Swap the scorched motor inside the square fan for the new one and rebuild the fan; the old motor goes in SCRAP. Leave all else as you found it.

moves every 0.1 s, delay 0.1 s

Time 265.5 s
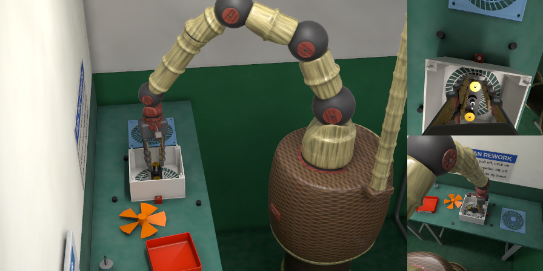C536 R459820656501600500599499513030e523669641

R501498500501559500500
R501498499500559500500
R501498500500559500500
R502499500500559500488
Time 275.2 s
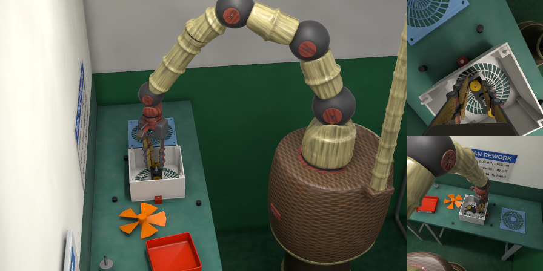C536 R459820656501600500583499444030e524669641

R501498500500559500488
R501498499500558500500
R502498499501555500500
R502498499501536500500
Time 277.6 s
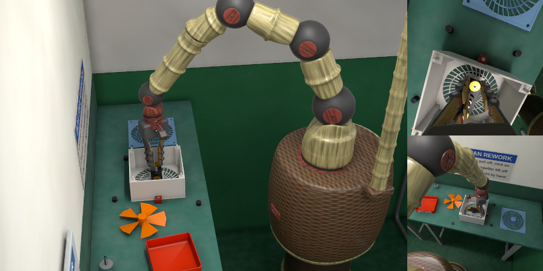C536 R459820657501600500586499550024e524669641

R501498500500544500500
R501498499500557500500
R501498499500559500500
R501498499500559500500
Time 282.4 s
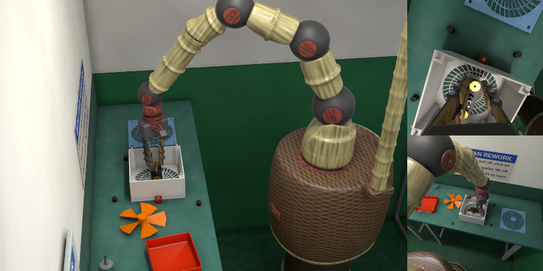C536 R459820657501600500586499551030e524669641

hold
R501499500500523500500
R501499500500546500500
R501499499500558500500
R501498499500558500500
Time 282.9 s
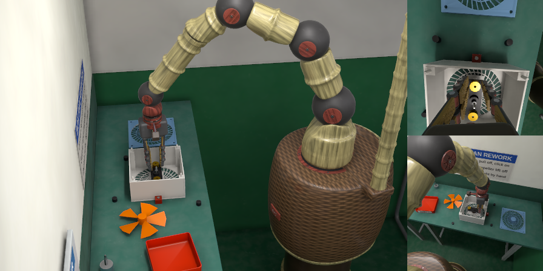C536 R459820657501600500600499503030e524669641

R501498499501559500500
R501498500501559500500
R501498499500559500500
R502498500500559501489
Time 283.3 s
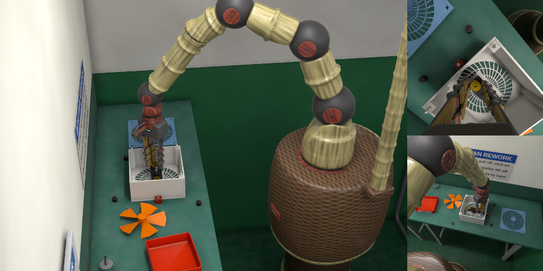C536 R459820656501600500570499428030e524670641

R502498500501559500500
R502498500501551500500
R501498499500512500500
R501498499500470500500
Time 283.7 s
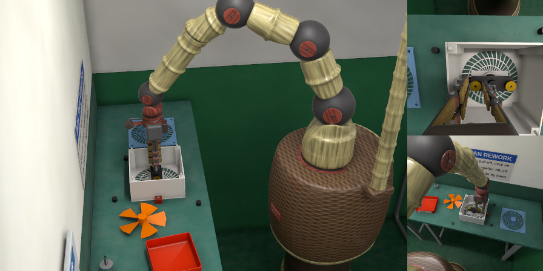C536 R459820656501600500518500402026e524669641

R501498500500447500500
R501498501500441501500
R500498500499441501500
R500498500500441500494
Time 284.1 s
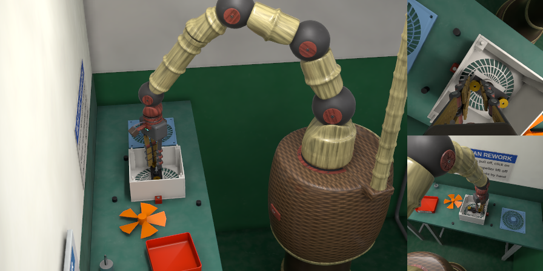C536 R459820656501600500582499443023e524669641

R500498500500441500500
R500498500500441500500
R500498500500441501500
R500498500500445501510
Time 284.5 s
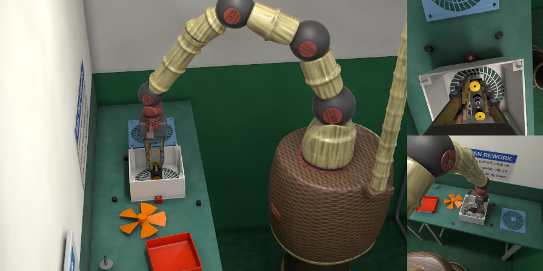C536 R459820656501600500598499522023e524669641

R501498500500464500507
R501498500500488500500
R501498500500515500500
R501498499500535500500
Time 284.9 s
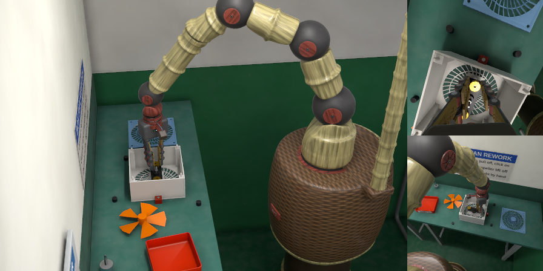C536 R459820657501600500590499544031e524669641

R501498499500545500500
R501498499500547500500
R502498500500547500500
R502498500500547500500
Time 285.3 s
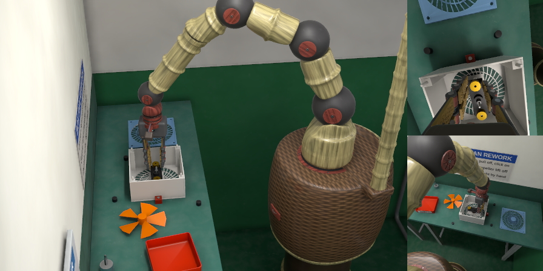C536 R459820657501600500598499480030e524669641

R501498499501547500500
R501498499501547500488
R501498499501547500500
R501498500500541501500
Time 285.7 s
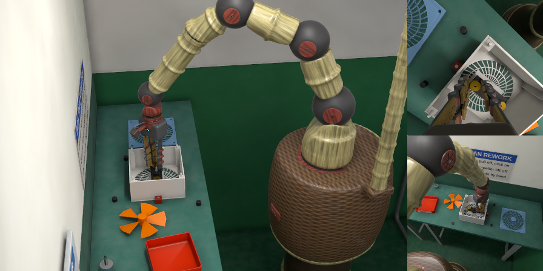C536 R459820656502600500565499424023e524669641

R500498500500506501500
R500498500500467501500
R500498500500445500494
R500498500500441500500
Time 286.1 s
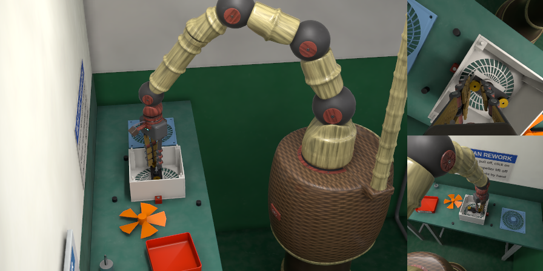C536 R459820656501600500581499442022e524669641

R500497500500440500500
R500496500500440501500
R500495500499440501500
R501495500499444500500
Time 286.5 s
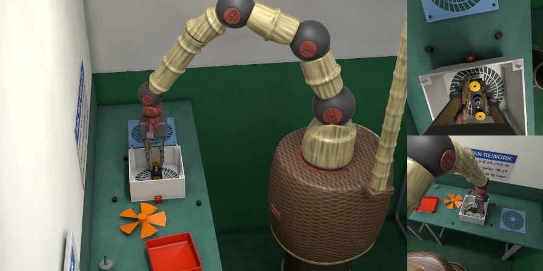C536 R459820657501600500598499521022e525669641

R501495499500464500500
hold
R501495499500497501500
hold
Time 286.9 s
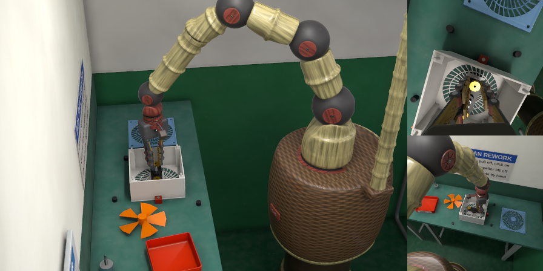C536 R459820657501600500586499551022e525669641

R501495499500500500500
hold
hold
R501496499500500500510
R501498499500504500508
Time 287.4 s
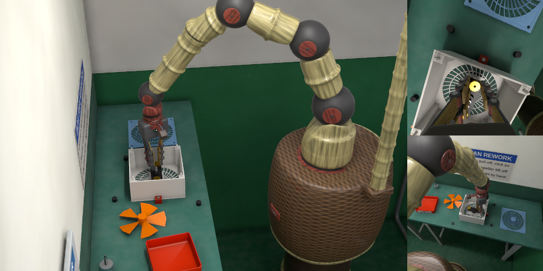C536 R459820657501600500586499552022e525669641

R501498499500523500500
R501498499500544500500
R502500500500556500500
R502500500500559500500
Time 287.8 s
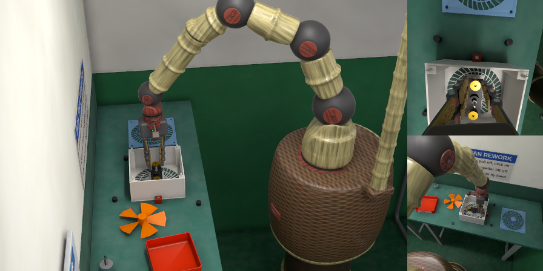C536 R459820656501600500600499503030e524669641

R502499500500559500500
R501498500500559500500
R501498500500559500500
R501498499501558500488
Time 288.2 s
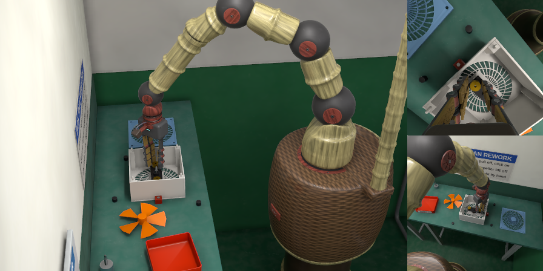C536 R459820657501600500569499428030e524669641

R502498499501558500500
R502498499500551500500
R501498500500513500500
R501498500500471501500
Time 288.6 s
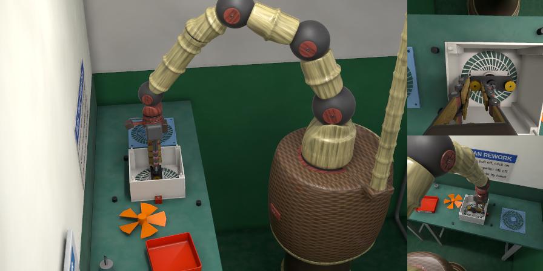C536 R459820656501600500517499402023e524669641

R500498500500446501500
R501498500500441500500
R501498500500440500494
R501498500500440501500
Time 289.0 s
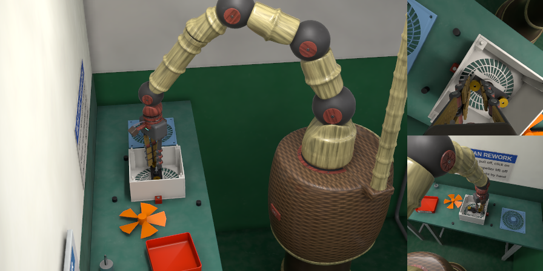C536 R459820656501600500582499443023e524669641

R501497500500441501500
R500496500500442500500
R500496500500442500500
R500495500500445501500
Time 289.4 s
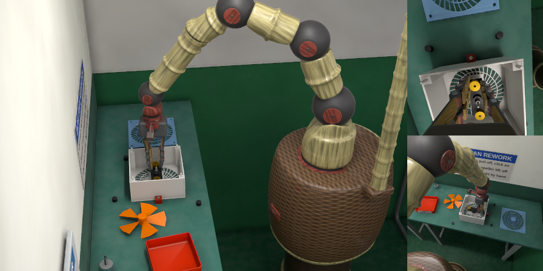C536 R459820656501600500598499521022e525669641

R500495500500464501500
hold
R501495500500498500500
hold
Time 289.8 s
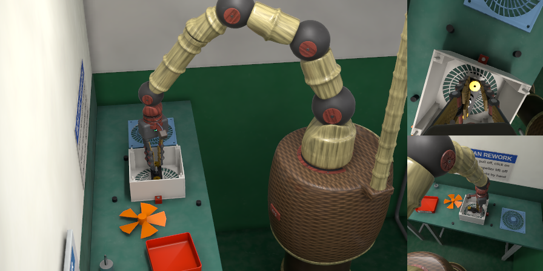C536 R459820656501600500586499551022e525669641

hold
R501496500500500501510
R501498500500503501507
R500498500500522500500
R501498500500544500500
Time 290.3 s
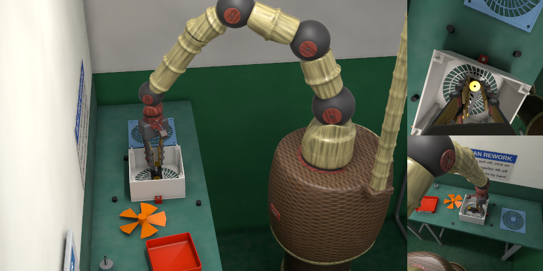C536 R459820657500600500588500548026e525669641

R502500499500556500500
R502500499500559500500
R502499499500559500500
R502498499500559500500
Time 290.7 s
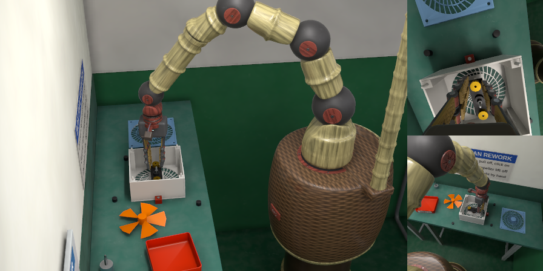C536 R459820657501600500596499472030e525669641

R502498499500559500500
R501498499500559500484
R501498499500559500500
R501498500500551500500
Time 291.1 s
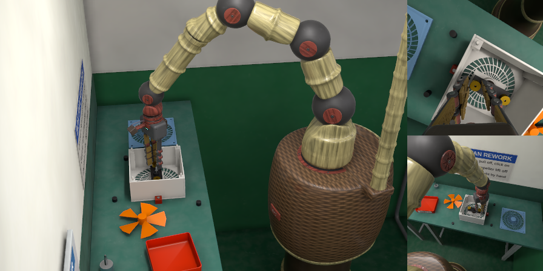C536 R459820656501600500544499410030e525669641

R502499500500512500500
R501499500500470500500
R502498500500446500500
R501498500500441500494
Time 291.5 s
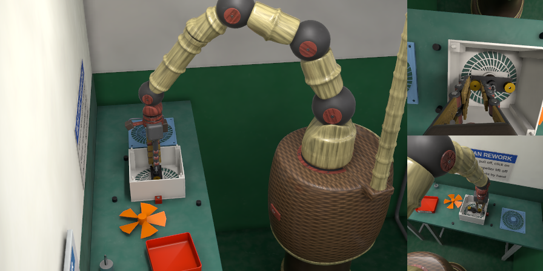C536 R459820656501600499542499409023e525669641

R501498500500441500500
R501498500500441500500
R501497500500441501500
R501497500500441501500
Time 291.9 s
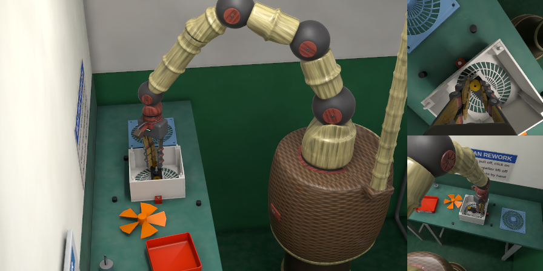C536 R459820656501600500596499471023e525669641

R501496500500442501500
R501496500500445500500
R501496500500464500500
hold
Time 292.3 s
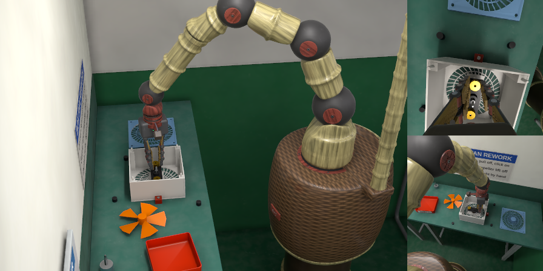C536 R459819656501600500588499547023e525669641

hold
hold
R501496500
R501493500
R501487500
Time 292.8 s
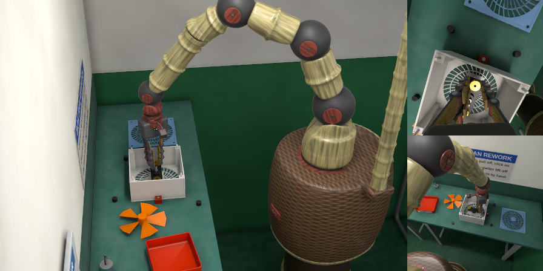C536 R459819656501600500586499551023e525668641

R501480500
R501472500
R501467500
R499468505500504500500
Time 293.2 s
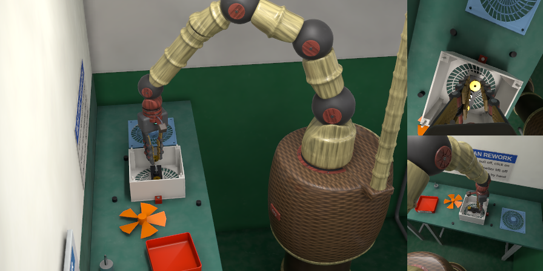C536 R459810657500600500586500551023e530663640

R496474512500508499500
R490482522500512500500
R485491531500515500500
R482500539500516500500
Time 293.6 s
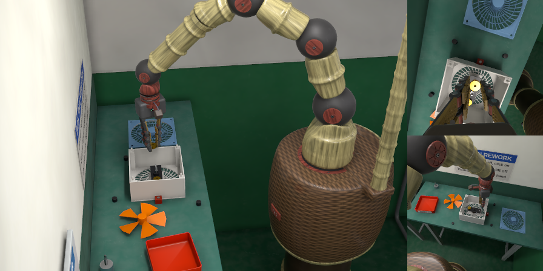C536 R456801663501600500592499540023e530662643

R481507541500516500500
R484517537501516500500
R487524530501515501500
R492532520501511501500
